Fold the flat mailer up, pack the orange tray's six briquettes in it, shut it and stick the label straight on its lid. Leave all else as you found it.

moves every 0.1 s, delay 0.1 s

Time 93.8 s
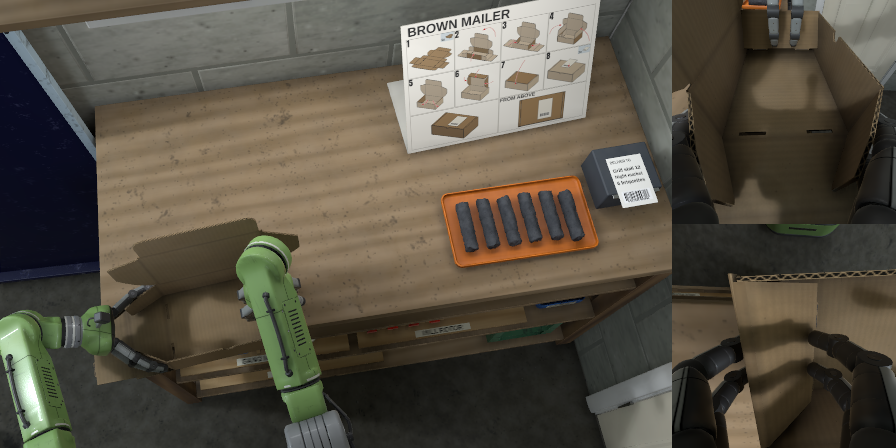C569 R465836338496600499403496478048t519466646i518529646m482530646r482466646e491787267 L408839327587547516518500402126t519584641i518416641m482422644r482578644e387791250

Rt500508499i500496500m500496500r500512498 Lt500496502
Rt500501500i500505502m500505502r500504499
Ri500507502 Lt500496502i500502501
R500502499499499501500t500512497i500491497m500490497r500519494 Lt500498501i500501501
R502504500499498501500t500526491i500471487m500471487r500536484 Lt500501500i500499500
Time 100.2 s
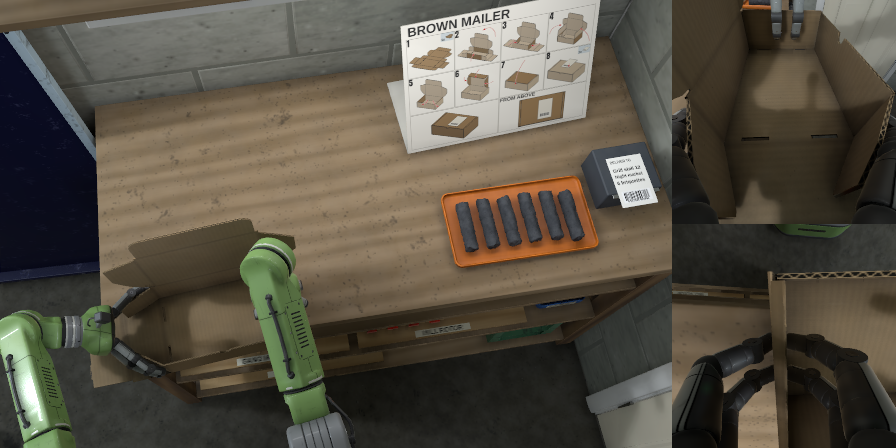C569 R468837338499600500403499475003t519488642i518507641m482507641r482488642e492787266 L408839327587547516518500402126t518591636i518412638m482415640r482588638e387791250

R501495499
R500496498
R500497499m500475486r500536474
hold
R500500499
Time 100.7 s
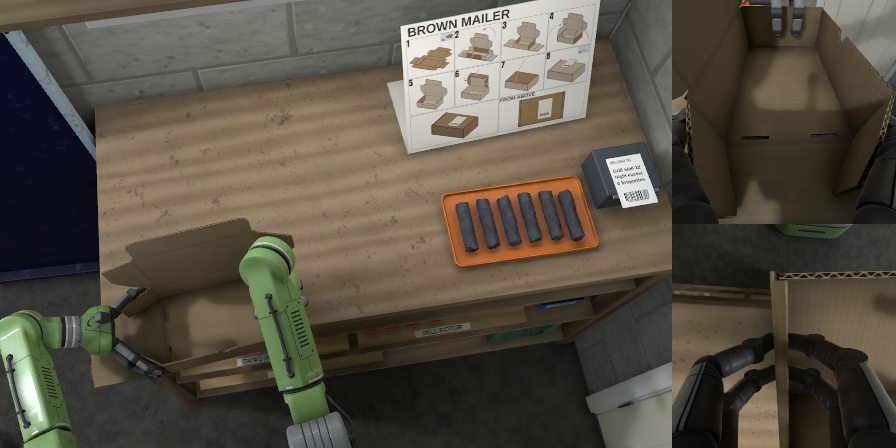C569 R468836338500600500403499475003t519488642i518507641m482507641r482488642e492787266 L408839327587547516518500402126t518591636i518412638m482415640r482588638e387791250

R500504499
R500507499
R501508499
R501505499 L501500499
hold
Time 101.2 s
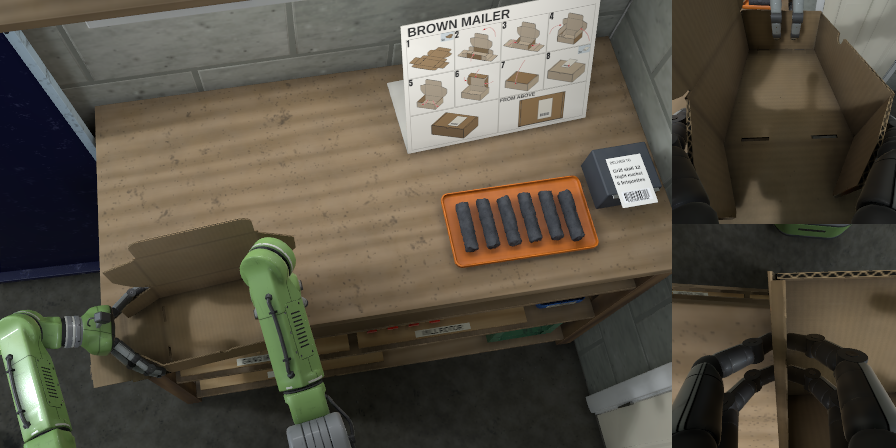C569 R468837339499600500403499475003t519488642i518507641m482507641r482488642e492788266 L408839327587547516518500402126t518591636i518412638m482415640r482588638e387791250

hold
R501501498
R501498498e499501501
R501497499e499501501
R501495499e499499501
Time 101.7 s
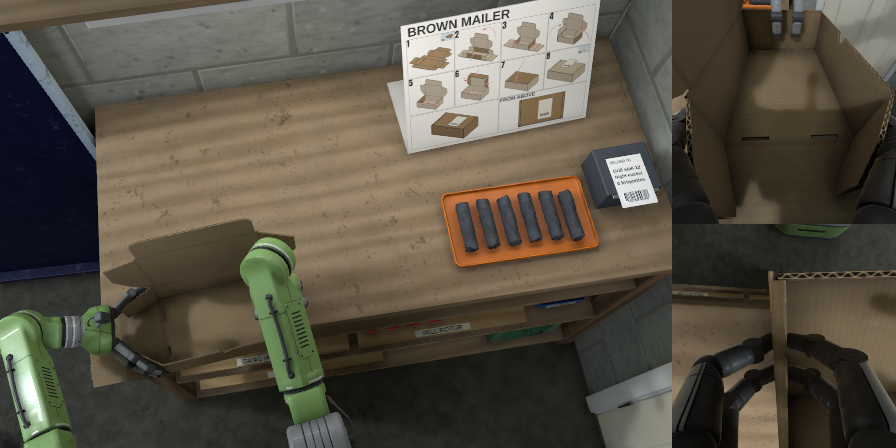C569 R468837338499600500403499475003t519488642i518507641m482507641r482488642e492788266 L408839327587547516518500402126t518591636i518412638m482415640r482588638e387791250

R500495499e499497501
R500496499e499498501
R500497499e499499502
R501497499e499499501
R501500499e500500501
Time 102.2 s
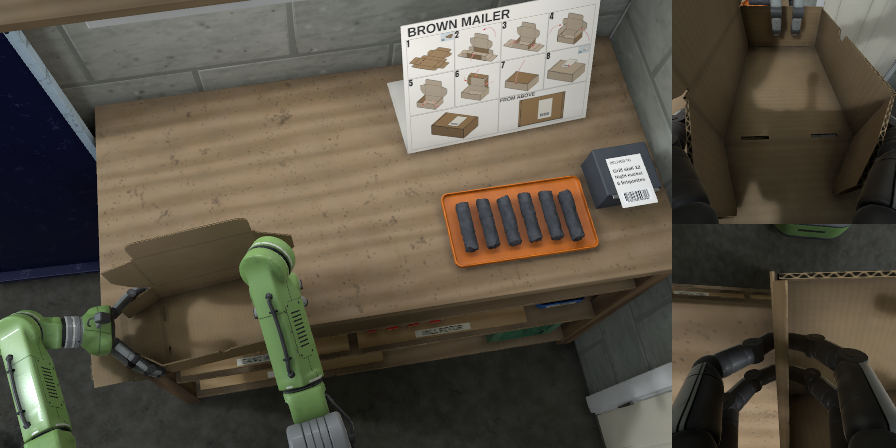C569 R468836338499600500403499476003t519488642i518507641m482507641r482488642e492787266 L408839327587547516518500402126t518591636i518412638m482415640r482588638e387791250

R501504499e500502500
R500508498e500504500
R500509499e500506501 Le500500501
R500506499t499521487m501476486r500536473
hold
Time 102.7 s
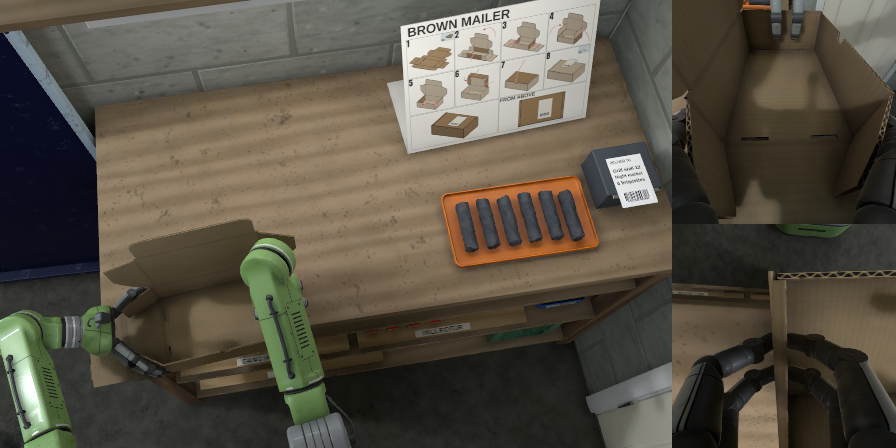C569 R468837338499600500403499475003t519488642i518507641m482507641r482488642e492788266 L408839327587547516518500402126t518591636i518412638m482415640r482588638e387791250

hold
R500500500500500500500
hold
hold
hold
hold
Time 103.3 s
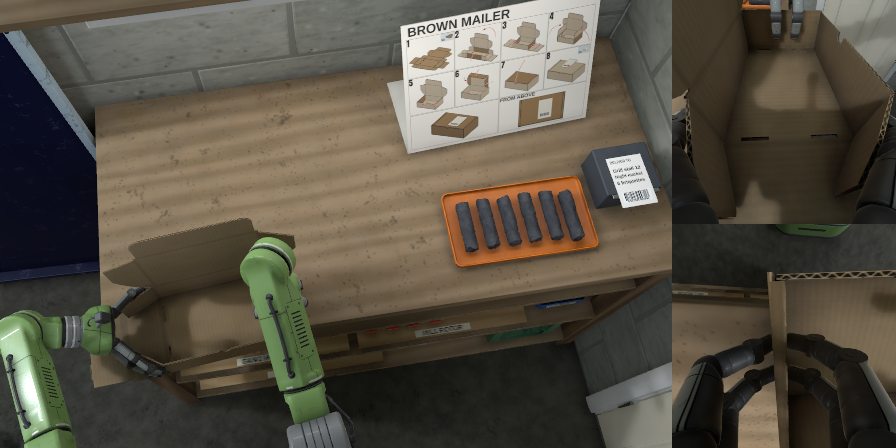C569 R468837339499600500403499476003t518488642i518507641m482507641r482489642e492789266 L408839327587547516518500402126t518591636i518412638m482415640r482588638e387791250

R501499499
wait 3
R500500499t500516491i500480490m500481491r500529481
R500503498t500506497i500493497m500493497r500511495
R500506498t500500499i500499500m500499500r500501500
R500507498499499500500t500501500m500499500r500501500
R501507498t500501500i500499500m500499500
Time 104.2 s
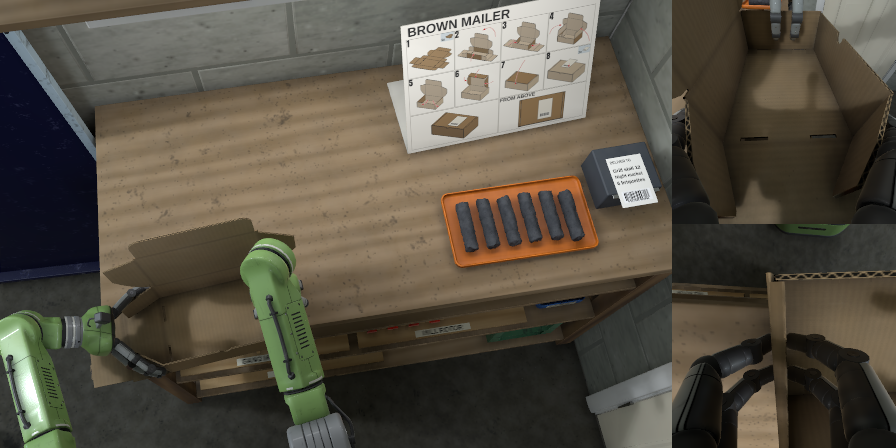C569 R468838339499600500403499476006t518487642i518508641m482508641r482487643e492789266 L408839327587547516518500402126t518591636i518412638m482415640r482588638e387791250

hold
Rt500502499
Rt500503499i500498499m500498499
Ri500497499r500504499
Rt501495503i500505504m500505504r500498502
Rt501501501i500497501m500497500r500506499
R500503498t501507498i500488496m500487496r500515495
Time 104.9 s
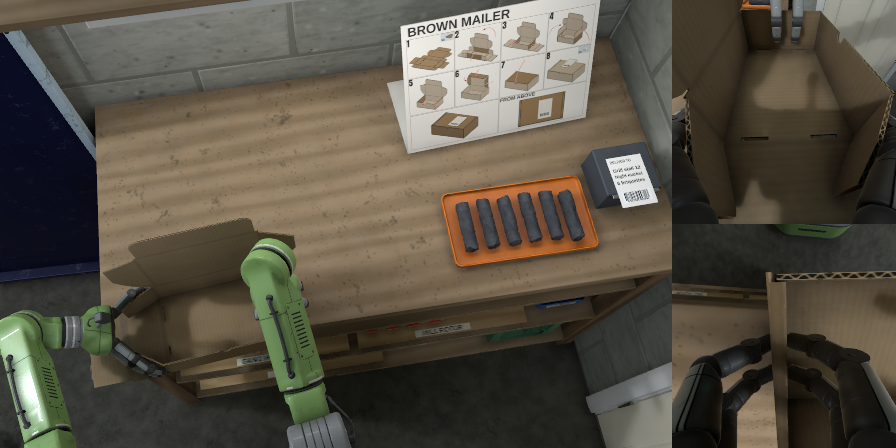C569 R468839339499600499403499475007t518486643i518509642m482509642r482486643e492789266 L408839327587547516518500402126t518591636i518412638m482415640r482588638e387791250

Rt500510496i500485493m500484493r500517493
R500501499t500495503i500511504m500511504r500494503
Rt500493504i500514505m500514505r500493504
Rt500493504i500516505m500516505r500492504
Rt500497502i500507502m500507502r500496502
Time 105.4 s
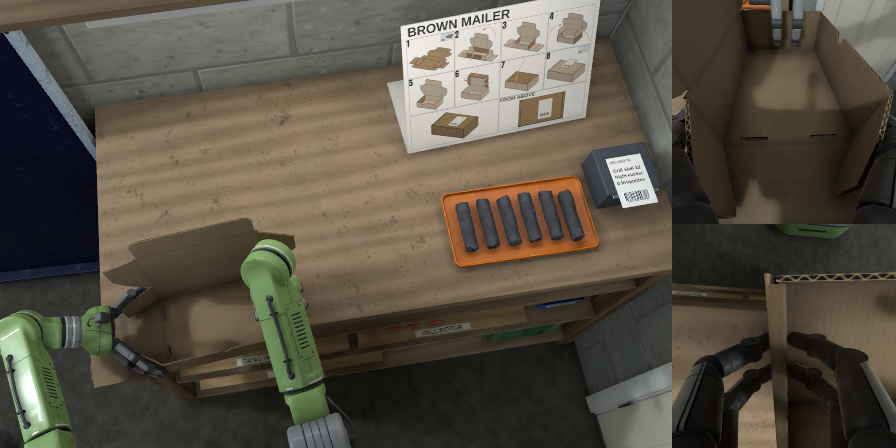C569 R468840338499600499403499475019t519482647i518517647m482517647r482482647e492790266 L408839327587547516518500402126t518591636i518412638m482415640r482588638e387791250

Rt500501500i500500499m500500499r500500499
Rt500502499i500497499m500497499
R502498500501500499500i500497499
hold
hold
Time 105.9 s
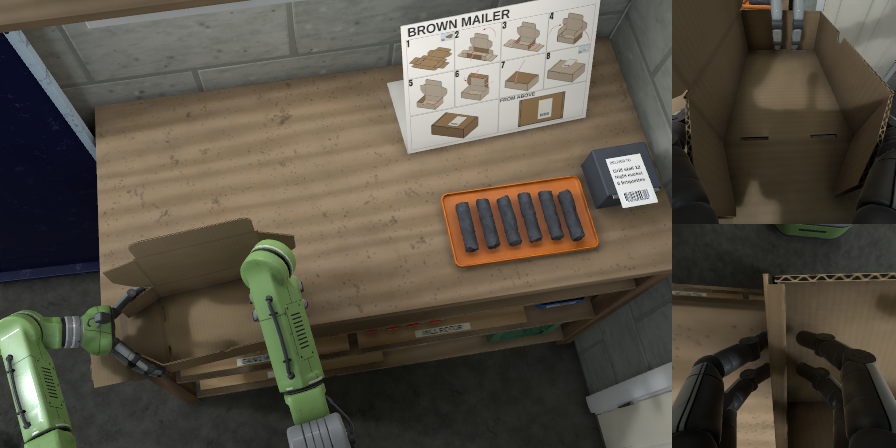C569 R468840338500600500403500475022t519482647i518519647m482519647r482481646e492790266 L408839327587547516518500402126t518591636i518412638m482415640r482588638e387791250

R501500499
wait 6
R501500499
hold
hold
R501499499
R501497499t500504500i500496500m500496500r500503501
R501491499t500505500i500495500m500494500r500504501
R500488498t500505500i500495500r500505500
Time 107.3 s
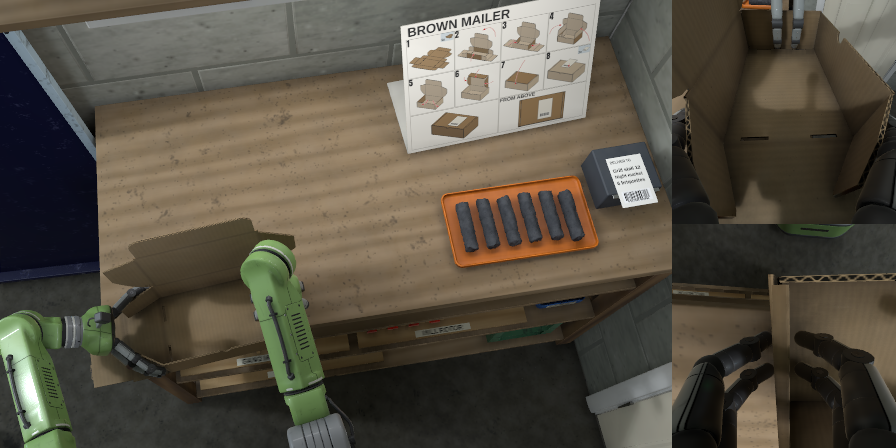C569 R469839338500600500403500475018t519484647i518517647m482517647r482482647e492790266 L408839327587547516518500402126t518591636i518412638m482415640r482588638e387791250

Rt500505500i500494500m500494500r500506500
Rt500505500i500494500m500494500r500506500
Rt500501500i500494500m500494500r500506500
R501501499i500497499m500499499r500501499
R500502499t500506497i500494497m500494497r500507497
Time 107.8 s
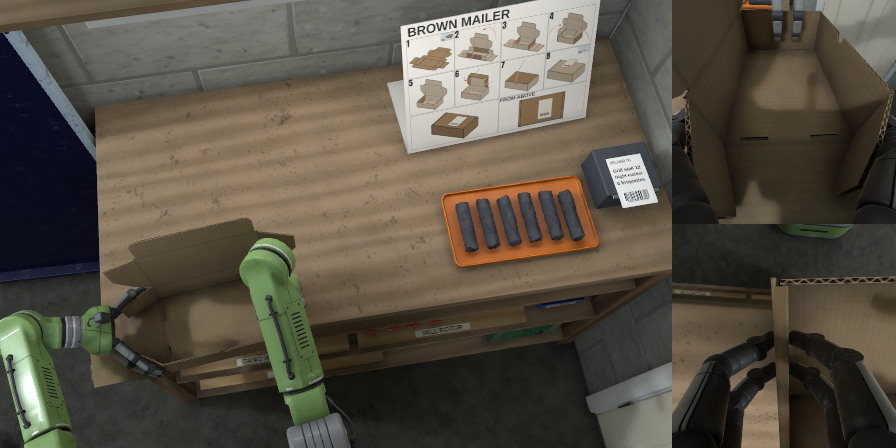C569 R469837338500600500403500475007t519488647i518511647m482511648r482488648e492788266 L408839327587547516518500402126t518591636i518412638m482415640r482588638e387791250

R500504499t500511495i500489494m500488494r500513494
R501504499t500514494i500484492m500483492r500518492
R501505499
R500506499t500512495
R500507499
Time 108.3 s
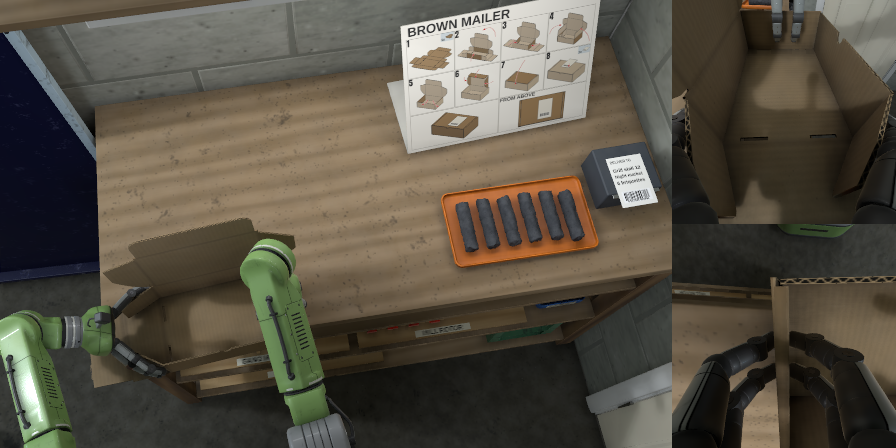C569 R469837338500600500403500475004t519490646i518509646m482509646r482489646e492789266 L408839327587547516518500402126t518591636i518412638m482415640r482588638e387791250

hold
R500508499
hold
hold
R501500500500500500500
hold
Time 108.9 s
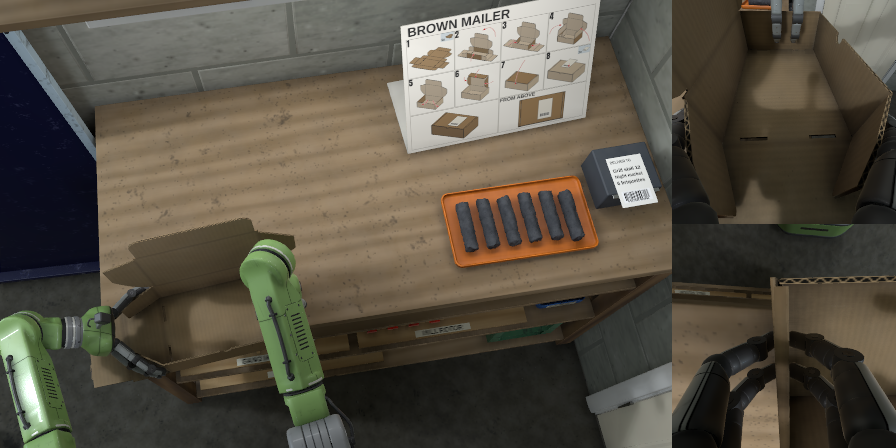C569 R469837338500600501403500475004t519490646i518509646m482509646r482489646e492789266 L408839327587547516518500402126t518590636i518412638m482415640r482588638e387791250

hold
R500501499
hold
R501499499
hold
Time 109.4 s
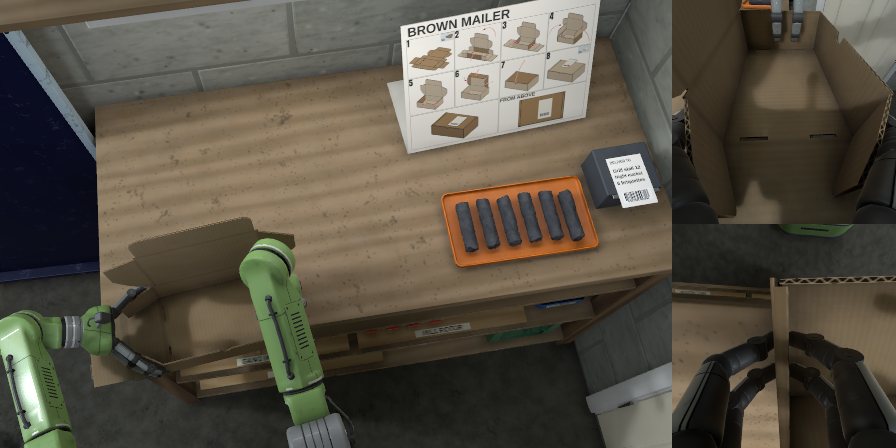C569 R469837339500600501403500475004t519489646i518509646m482509646r482489646e492789266 L408839327587547516518500402126t518590636i518412638m482415640r482588638e387791250

hold
hold
R500501499t500508497i500489496m500489496r500511496
R500505498t500502499i500497499m500497499r500503499
R500509498t500499500i500501500m500501500r500499500
Rt500499500i500502500m500502500r500499500
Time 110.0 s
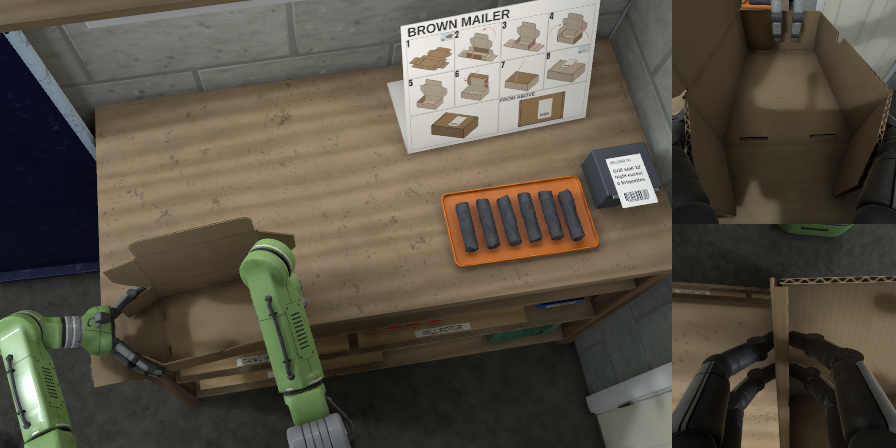C569 R469837339500600501403501475005t519489646i518510646m482510646r482489646e492789266 L408839327587547516518500402126t518590636i518412638m482415640r482588638e387791250

Rt500498500i500502500m500502500r500498500
R500501499t500498500i500502500m500502500r500498500
Rt500493500i500507500m500508500r500493500
Rt500493500i500507500
Rt500495500
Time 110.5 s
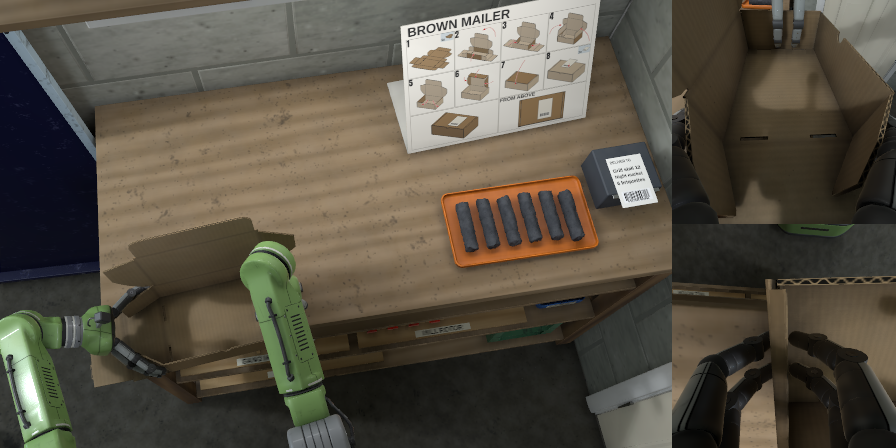C569 R469840338500600500403500475012t519485647i518513646m482513646r482485647e492790265 L408839327587547516518500402126t518591636i518412638m482415640r482588638e387791250

hold
R501496500i500502500
R501483501
R500470503
R500460505
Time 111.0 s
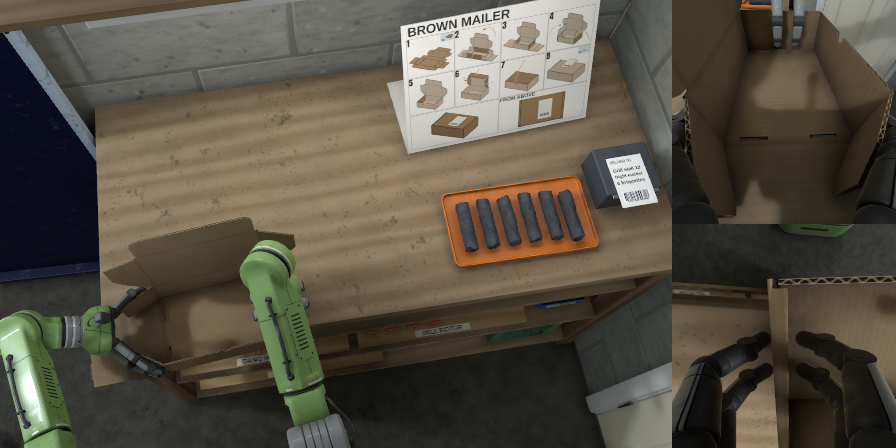C569 R469837338500600500403500475024t519480647i518520646m482520646r482480647e492789266 L408839327587547516518500402126t518591636i518412638m482415640r482588638e387791250

R502460505
R508471505
R512486504499500500500
R511498503
R507505501
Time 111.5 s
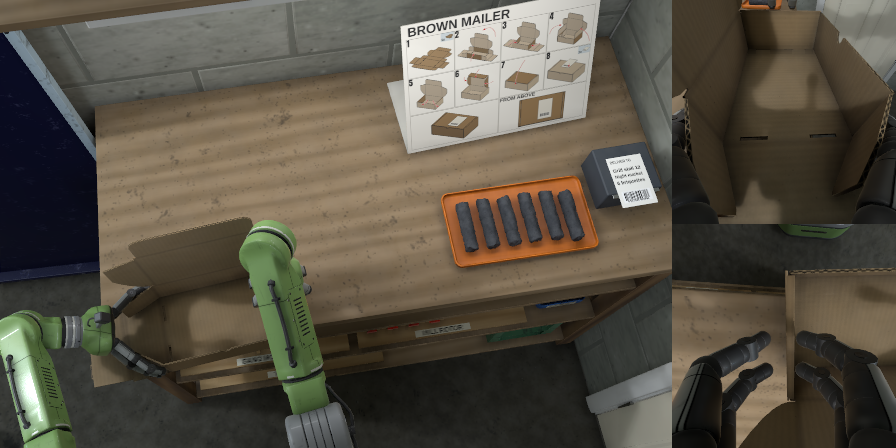C569 R471822341500600500403500475024t519480647i518520646m482520646r482480647e492779269 L408839327587547516518500402126t518590636i518412638m482415640r482588638e387791250

R504509500
R502508499
R501506498i500500501
Rm500501501
Ri500501502
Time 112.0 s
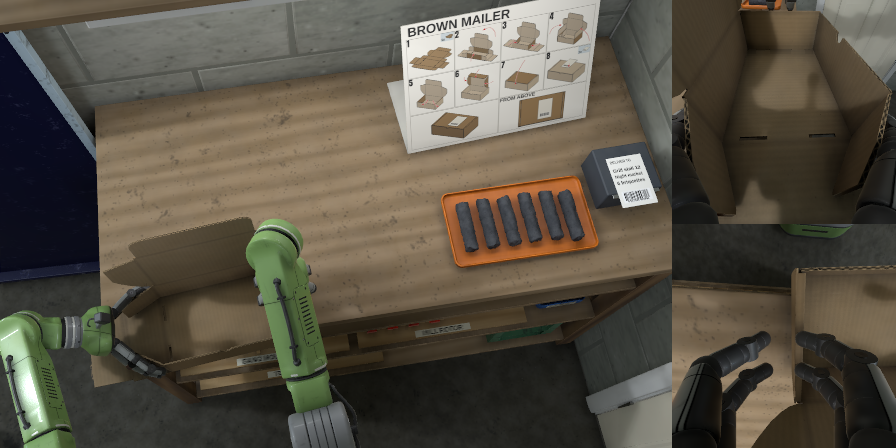C569 R472824342500600501403500475023t519480647i518519645m482518646r482480647e493780269 L408839327587547516518500402126t518590636i518412638m482415640r482588638e387791250

Ri500502502m500503502
R501504499t500496500i500507502m500507502r500496500 L500499499
R499498498t500491500i500514502m500515502r500490500 L497499498500499500500
R496493497t500486500i500522501m500523501r500485500 L494499497t500501499i500499499m500499499r500501499
R490493496t500483500i500525500m500528499r500482500 L493499496500498500500t500502499i500498499m500498499r500502499
R487500496t500482500i500519499m500519499r500482500 L493498495t500503498i500497498m500497498r500503498
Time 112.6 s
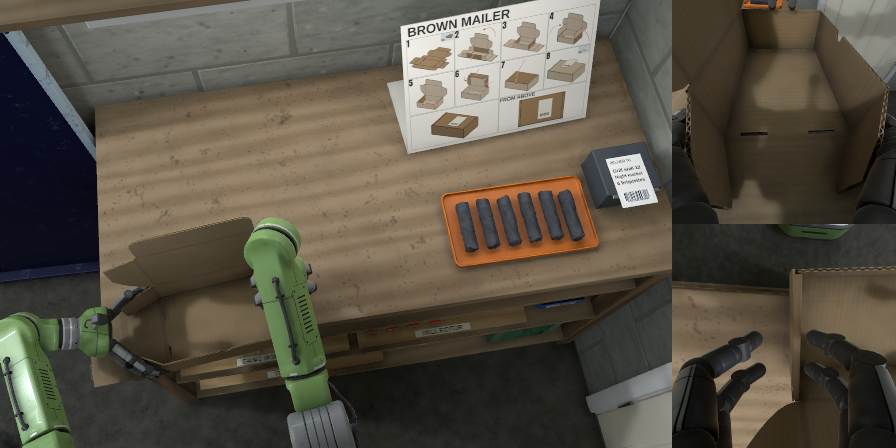C569 R471822341500600500403500475055t519467647i518537647m482538647r482467647e492779269 L406839326587547518520500402126t518591636i518411637m482414639r482588638e387791248

R490515498501500500500t500482500i500515499m500515499r500481500 L493498495500498500500t500503497i500497497m500496497r500504497
R493528501502500501500t500486500i500510500r500486500 L492498495t500504497i500496497m500496497r500504497
R491535506503500501500i500506500m500505500 L493499496500499500500t500502498i500497498m500495497r500504497
R487535509504500501500 L494499496500499500500t500499500i500498499
R487530509505500501500 L494499496500498500500m500497498r500501499
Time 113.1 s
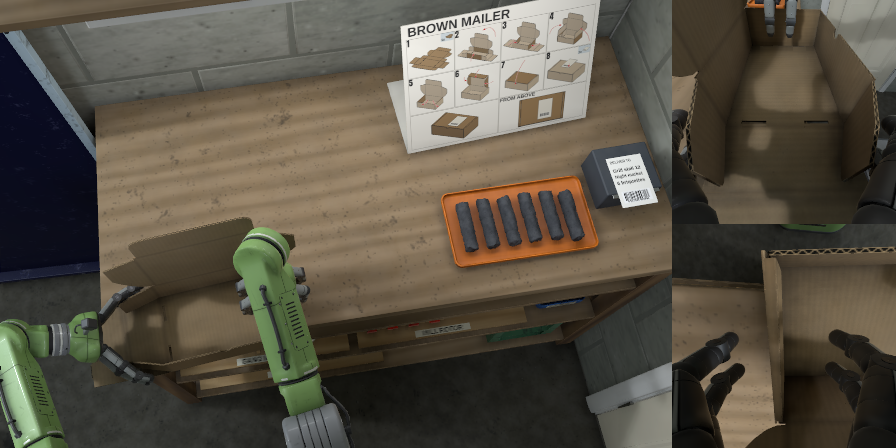C569 R465835343499600503403500475089t519447647i518553647m482552647r482448647e490786269 L402839324586547520522500403126t518595633i518407634m482408635r482593634e386791247

R490524506505500501500 L493499496
R495519503 L493498496500499500500
R499516500 L494499496500499501500
R501513499
R501512499500500499500
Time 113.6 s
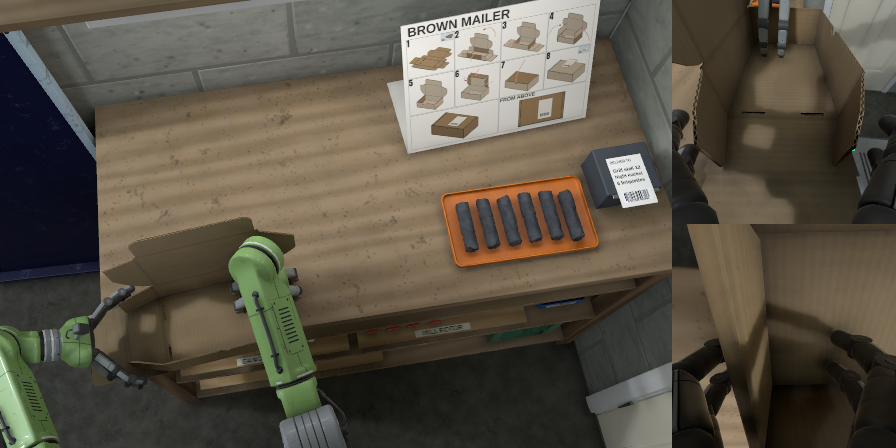C569 R462842346497600507403499475090t519447647i518553645m482553647r482448647e489790269 L399838322585547522525500403126t518593633i518407634m482407634r482593634e385791245

hold
R502511498i500500502 L500500501
hold
hold
R501511498i500499503
hold
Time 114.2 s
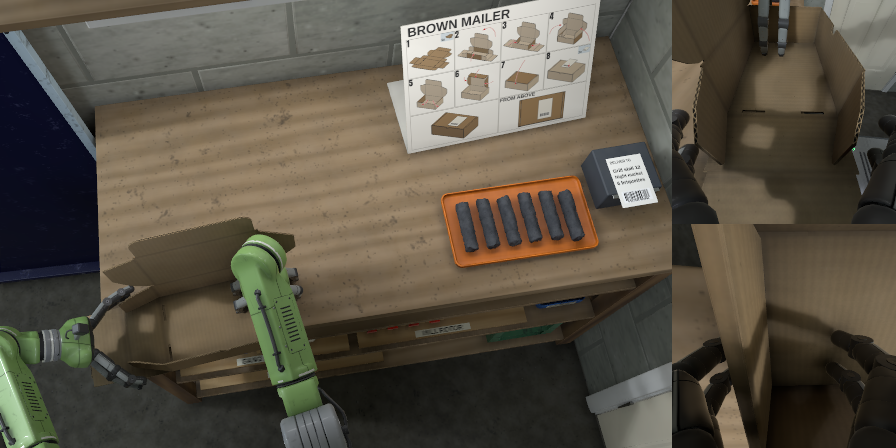C569 R462842346496600506403498474091t519447647i518554645m482553647r482448647e489790270 L398838323585547522525500403126t518593633i518407634m482407634r482593634e385791245

hold
L500500501
Ri500499503
Rt499500500
Rt499500499
hold
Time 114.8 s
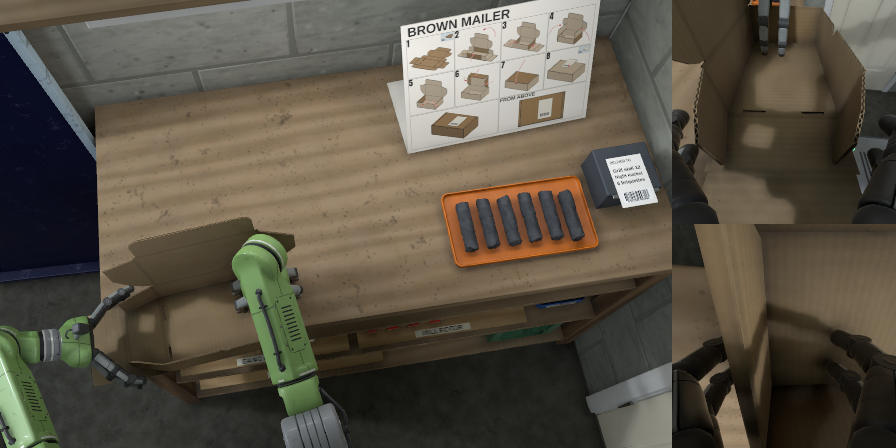C569 R462842346495600506404497474090t518447647i518553647m482553647r482448647e489789270 L398838323585547522525500403126t518593633i518407634m482407634r482593634e385791246

hold
L499499501t500497503i500504503m500504503r500496503
Rt501500501 L498498502t500491507i500510507m500509507r500491507
L498498502t500489509i500512508m500512508r500489508
L498499500t500488508i500512508m500512508r500488508
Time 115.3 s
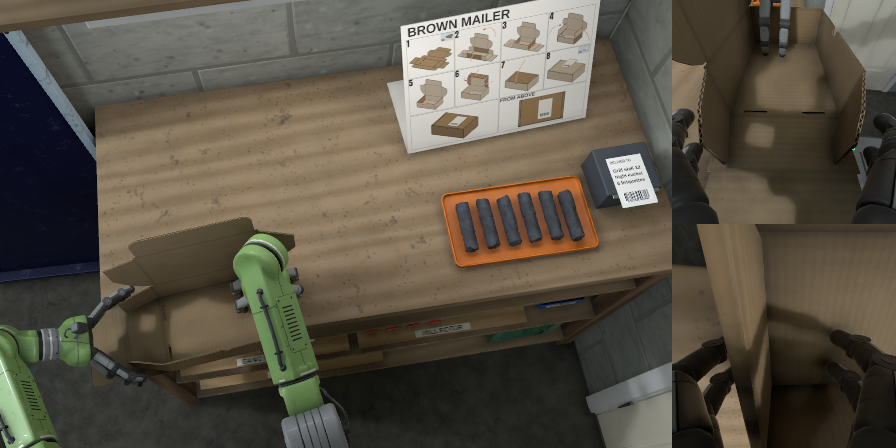C569 R462842346495600506404496474090t518447647i518553647m482553647r482448647e489789270 L398838323585547522525500403126t518586639i518414639m482414639r482587639e384791246

L499499500t500488507i500512507m500514507r500486507
L499499500t500489505i500511505m500512505r500486505
L500499500t500492503i500512503m500512503r500487503
Lt500494501i500510501m500510501r500490501
L501499500t500506497i500496499m500512500r500489500
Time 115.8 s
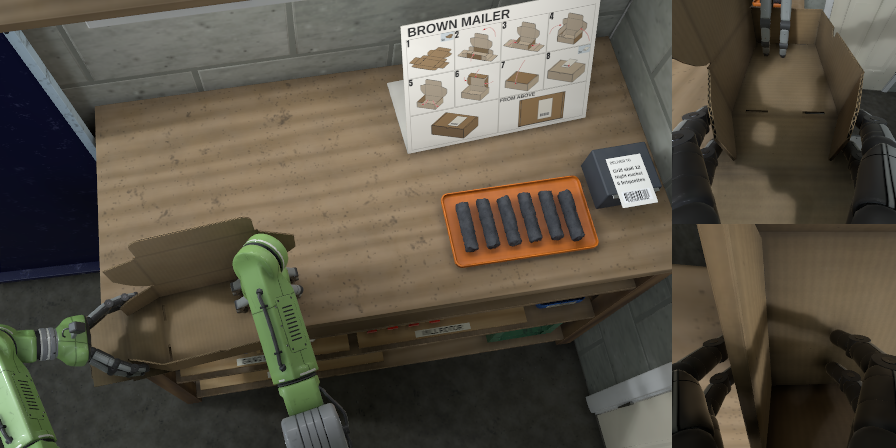C569 R462842346495600506404497474090t519447647i518553647m482553647r482448647e489789270 L397837323585547522525500403126t518572647i518428646m482430646r482569646e384791246

Rt499500500 Lt500509496m500512500r500488500
Ri500500502 L500499500m500512500r500488500
Ri500500501 Lt500487504i500518504m500510502r500491502
L500499501t500469508i500544505m500531501r500470501
Rt500501499 L501500501t500454506i500564499m500550494r500451494
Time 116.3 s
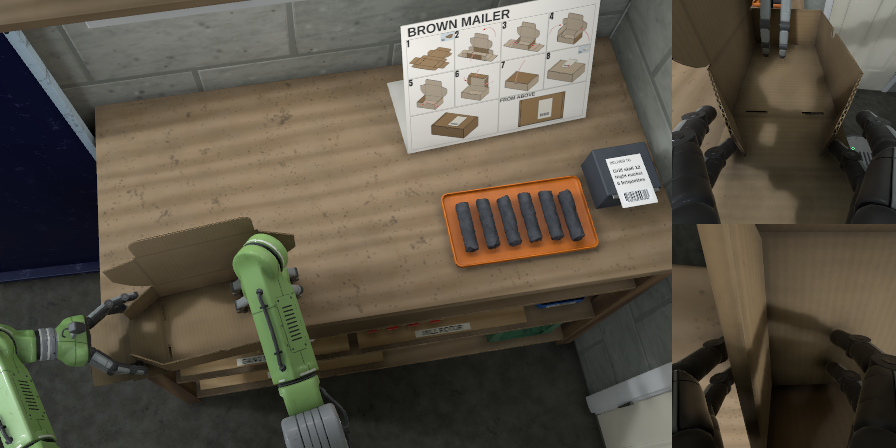C569 R462842346495600506404497474090t518447647i518553647m482553647r482448647e489789270 L397837323585547522525500403125t518572646i518432647m482445647r482555647e384790246

L502500501t500463502i500555495m500547492r500452492
Lt500477499i500533493m500529491r500470491
L502500501t500482493i500520488m500516491r500484491
Rt500499501 Lt500495495i500493499m500486504r500514504
Lt500506497i500479504m500475507r500525507
